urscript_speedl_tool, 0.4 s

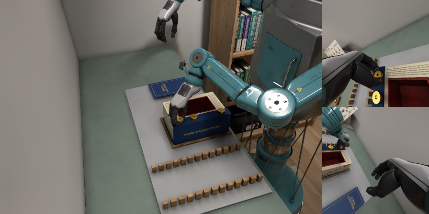R 6 437 979, 0 100 0, -76 0 -65, 35, tips 15 22 124, 24 72 126, 6 72 125. L 35 618 681, 0 100 0, 65 0 76, 20, tips 15 -29 125, 24 -63 125, 7 -64 126. Base. Camera 748, -3 64 77, 100 5 0

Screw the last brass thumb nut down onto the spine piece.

speedl(in_tool([0.000, 0.000, 0.000, 0.00, 0.00, 0.00]), a=5) # right
rq_move(162) # right
set_thumb([0.000, 0.000, 0.000]) # right
set_index([0.000, 0.000, 0.000]) # right
set_middle([0.000, 0.000, 0.000]) # right
speedl(in_tool([0.000, -0.001, 0.001, -0.01, 0.00, 0.19]), a=5) # left
rq_move(249) # left
set_thumb([0.002, -0.024, -0.011]) # left
set_index([-0.002, 0.003, -0.004]) # left
set_middle([-0.002, 0.004, -0.007]) # left
set_base([0.000, 0.000, 0.000])
